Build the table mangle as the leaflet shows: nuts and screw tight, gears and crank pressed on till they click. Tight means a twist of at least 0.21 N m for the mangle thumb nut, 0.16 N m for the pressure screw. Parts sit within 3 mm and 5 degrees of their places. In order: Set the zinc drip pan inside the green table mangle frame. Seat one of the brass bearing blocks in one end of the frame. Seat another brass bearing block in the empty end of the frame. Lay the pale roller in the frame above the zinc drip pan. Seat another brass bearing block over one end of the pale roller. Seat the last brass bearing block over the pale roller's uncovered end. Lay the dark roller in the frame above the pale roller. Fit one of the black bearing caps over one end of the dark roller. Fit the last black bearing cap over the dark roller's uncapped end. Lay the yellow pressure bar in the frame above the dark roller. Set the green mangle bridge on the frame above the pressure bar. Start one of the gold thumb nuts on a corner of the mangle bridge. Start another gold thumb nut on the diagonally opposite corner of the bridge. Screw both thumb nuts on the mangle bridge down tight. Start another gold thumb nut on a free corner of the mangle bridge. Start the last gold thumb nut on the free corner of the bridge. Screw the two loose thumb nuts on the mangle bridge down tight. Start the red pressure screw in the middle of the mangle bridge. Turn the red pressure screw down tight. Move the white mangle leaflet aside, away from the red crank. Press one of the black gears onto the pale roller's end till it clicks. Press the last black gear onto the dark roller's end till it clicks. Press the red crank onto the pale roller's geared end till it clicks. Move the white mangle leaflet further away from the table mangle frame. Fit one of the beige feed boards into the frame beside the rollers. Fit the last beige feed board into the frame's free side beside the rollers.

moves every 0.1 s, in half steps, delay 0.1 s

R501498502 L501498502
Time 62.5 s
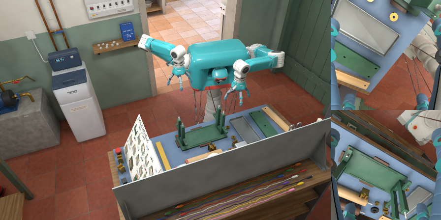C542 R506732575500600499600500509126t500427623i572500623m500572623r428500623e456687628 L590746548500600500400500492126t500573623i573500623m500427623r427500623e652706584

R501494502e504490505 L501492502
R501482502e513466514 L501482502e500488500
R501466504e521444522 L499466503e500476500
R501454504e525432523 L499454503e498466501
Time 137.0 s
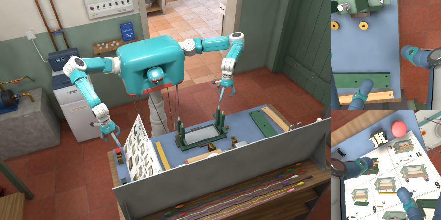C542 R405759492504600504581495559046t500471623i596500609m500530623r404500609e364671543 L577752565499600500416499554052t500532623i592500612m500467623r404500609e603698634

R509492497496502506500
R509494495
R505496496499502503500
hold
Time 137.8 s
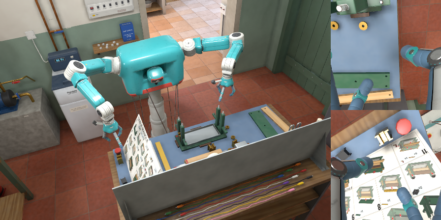C542 R408758490499600500582501557046t500471623i596500609m500530623r404500609e364675541 L577752566499600500416500554052t500532623i592500612m500467623r404500609e603698634

R452490538500504500500 L548522509500458500500t500497499m500504499
R429486557499506498500 L573532515500436500500t500493498i502500498m500511497r502500502
R414482568499508498500 L591538517499422498500t500498500i504500496m500503500r500500499
R406482575500510500500e409492578 L599544516499414498500t500494499i503500498m500508498r501500501
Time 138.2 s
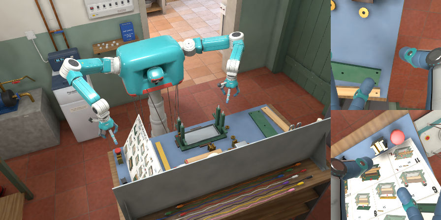C542 R399756497499600500584500555046t500471623i596500609m500530623r404500609e354673547 L586757567499600500404499528045t500529622i592500612m500471622r404500609e603699638

R402484577503510501500e416494587 L601546516498412501500t500502501i505500496m500497501r499500499
R404484576502510499500e403532593 L601546516498412501500m500497501r497500498
R404484578500510500500e357714588 L601546516499412498500r498500498
R401484579500510500500 L596544515499414498500
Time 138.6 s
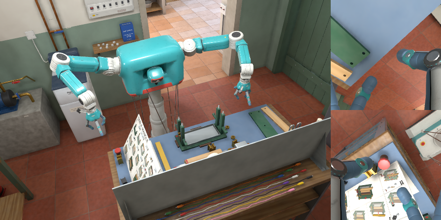C542 R377752512500600500588501548046t500471623i596500609m500530623r404500609e333675566 L608767570499600500407499464041t500527622i595500610m500474622r405500610e604701642

R394488586503510501500 L589542513499420498500
R380484593503514503500 L574534510500436500500
R384484592501514502500 L555524511500454500500
R395494581501508502500e496574597 L530510507499476498500
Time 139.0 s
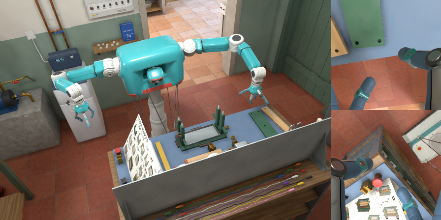C542 R357749528501600500591499542046t500471623i596500609m500530623r404500609e316717585 L627776573500600500442500419044t500529623i596500609m500471623r404500609e604706640

R405516567503504501500e501550593 L509502501499492498500
R435556538503498501500e504530577
R473592507503492501500e502506548
R506608481501486502500e495478517
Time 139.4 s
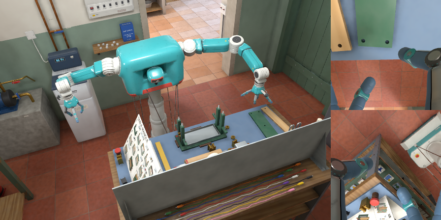C542 R339754541501600500592499540046t500471623i596500609m500530623r404500609e315730604 L631778574500600500452500412044t500529623i596500609m500471623r404500608e604707639

R525608464501484502500e489448481
R540600450500484500500e488422441
R548586443498488501500
R559540433498498501500
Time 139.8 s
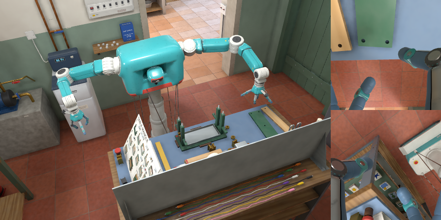C542 R342775536500600501587499548046t500471623i596500609m500530623r404500609e314720600 L631778574500600500451500413044t500529623i596500609m500471623r404500608e604707640

R570488422498508501500
R566444428498514501500
R559414437498518501500
R553402445500522500500e541358422
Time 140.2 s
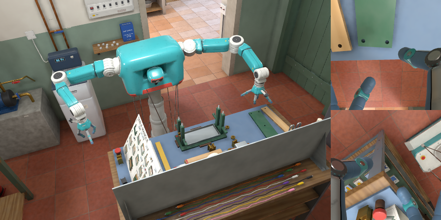C542 R356778519499600500589501546046t500471623i596500609m500530623r404500609e317714579 L631778574500600500451500413044t500529623i596500609m500471623r404500608e604707640

R552398448500522500500e542364432
R546388456498524501500e552360456
R548386468497524499500e541402467
R534384494497524499500
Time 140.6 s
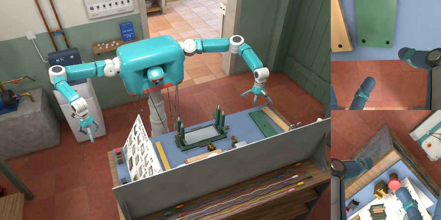C542 R366763510499600500594501535046t500471623i596500609m500530623r404500609e324695566 L631778574500600500451500413044t500529623i596500609m500471623r404500608e604707640

R524384519497526499500 L498496501
R516398528
hold
hold
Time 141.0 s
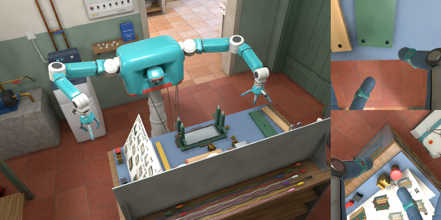C542 R369754509498600500595502530046t500471623i596500609m500530623r404500609e326687565 L631778574500600500451500413044t500529623i596500609m500471623r404500608e604707640

hold
hold
hold
hold
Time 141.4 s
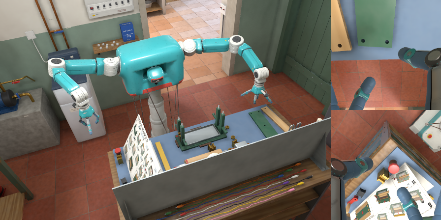C542 R370747512501600499597499523046t500471623i596500609m500530623r404500609e326684568 L630778574500600500451500413044t500529623i596500609m500471623r404500608e604707639

hold
L501498502 B499499497
R501498502 B498499487
B497499471
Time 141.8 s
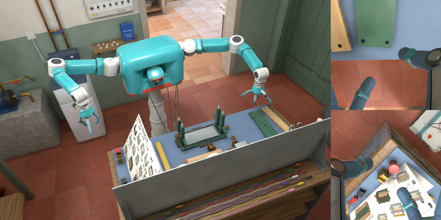C542 R370748512501600500597499523046t500471623i596500609m500530623r404500609e326684568 L631778574500600500451500413044t500529623i596500609m500471623r404500608e604707640

R498498505 L497496499 B495499454
B493498442
B491497432
R498498501 L499498498 B491496424
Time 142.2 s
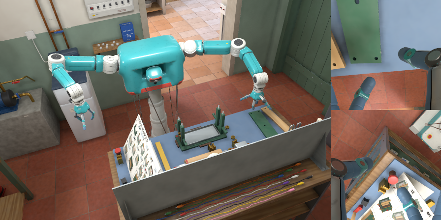C542 R358748525501600499599499513046t500471623i596500609m500530623r404500609e321684584 L624778558500600500443500418044t500529623i596500609m500471623r404500608e605707626

B491494419
B491492420
B491491423
L500498500 B493489429
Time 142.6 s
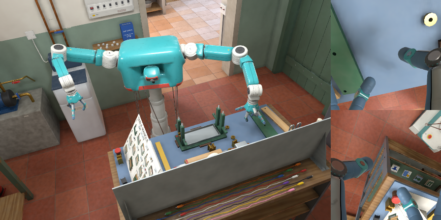C542 R340748550501600499600499494046t500471623i596500609m500530623r404500609e315684616 L608778531500600500428500431044t500529623i596500609m500471623r404500608e602707601

B495487439
R499498498 B497486454
L503498501 B499485470
R502496499
